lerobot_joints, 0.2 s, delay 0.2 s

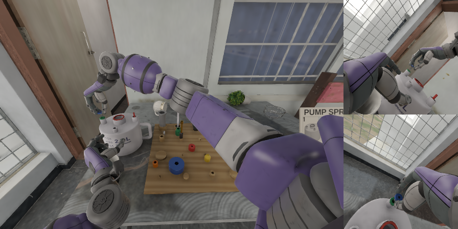R joints 124 34 -68 58 86 -70 -12, 712 -190 197, 1 2 -100, 83 56 2, 14, tips 15 31 124, 24 61 126, 6 59 125, -10 43 56. L joints 87 11 -83 106 -35 -74 158, 560 -159 148, 61 -78 -13, -79 -59 -19, 41, tips 15 -8 125, 15 -86 126, 6 -44 75, -10 -40 66. Torso joints 288. Base. Head -48 31. Camera 182 -67 444, 58 -64 -51, -74 -67 0
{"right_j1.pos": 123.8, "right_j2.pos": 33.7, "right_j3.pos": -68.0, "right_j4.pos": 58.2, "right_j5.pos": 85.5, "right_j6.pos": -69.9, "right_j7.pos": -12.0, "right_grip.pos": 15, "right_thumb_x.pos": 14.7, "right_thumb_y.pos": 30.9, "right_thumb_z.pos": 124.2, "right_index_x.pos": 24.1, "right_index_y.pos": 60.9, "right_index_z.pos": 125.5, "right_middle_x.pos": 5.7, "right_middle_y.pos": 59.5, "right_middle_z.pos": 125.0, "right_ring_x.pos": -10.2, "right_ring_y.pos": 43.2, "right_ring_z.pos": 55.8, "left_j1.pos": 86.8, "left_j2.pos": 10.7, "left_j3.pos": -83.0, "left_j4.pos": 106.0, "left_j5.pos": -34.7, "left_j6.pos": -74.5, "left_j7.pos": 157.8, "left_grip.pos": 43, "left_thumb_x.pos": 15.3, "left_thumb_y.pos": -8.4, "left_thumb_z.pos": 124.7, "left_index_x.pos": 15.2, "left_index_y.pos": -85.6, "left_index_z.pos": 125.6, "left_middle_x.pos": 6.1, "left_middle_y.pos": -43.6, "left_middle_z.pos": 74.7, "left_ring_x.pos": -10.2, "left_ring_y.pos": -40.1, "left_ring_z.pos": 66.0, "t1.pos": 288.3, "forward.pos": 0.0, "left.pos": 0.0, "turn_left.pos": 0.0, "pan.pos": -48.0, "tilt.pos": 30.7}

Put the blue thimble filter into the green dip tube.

{"right_j1.pos": 121.6, "right_j2.pos": 34.9, "right_j3.pos": -67.5, "right_j4.pos": 60.1, "right_j5.pos": 85.3, "right_j6.pos": -67.9, "right_j7.pos": -11.6, "right_grip.pos": 1, "right_thumb_x.pos": 16.0, "right_thumb_y.pos": 42.2, "right_thumb_z.pos": 120.9, "right_index_x.pos": 23.0, "right_index_y.pos": 53.4, "right_index_z.pos": 123.6, "right_middle_x.pos": 6.5, "right_middle_y.pos": 56.2, "right_middle_z.pos": 123.2, "right_ring_x.pos": -10.2, "right_ring_y.pos": 43.3, "right_ring_z.pos": 55.8, "left_j1.pos": 86.8, "left_j2.pos": 10.7, "left_j3.pos": -83.0, "left_j4.pos": 106.0, "left_j5.pos": -34.7, "left_j6.pos": -74.5, "left_j7.pos": 157.8, "left_grip.pos": 43, "left_thumb_x.pos": 15.3, "left_thumb_y.pos": -8.4, "left_thumb_z.pos": 124.7, "left_index_x.pos": 15.6, "left_index_y.pos": -85.0, "left_index_z.pos": 125.3, "left_middle_x.pos": 6.1, "left_middle_y.pos": -43.6, "left_middle_z.pos": 74.8, "left_ring_x.pos": -10.4, "left_ring_y.pos": -40.1, "left_ring_z.pos": 65.9, "t1.pos": 288.3, "forward.pos": 0.0, "left.pos": -0.1, "turn_left.pos": 0.0, "pan.pos": -47.9, "tilt.pos": 30.7}
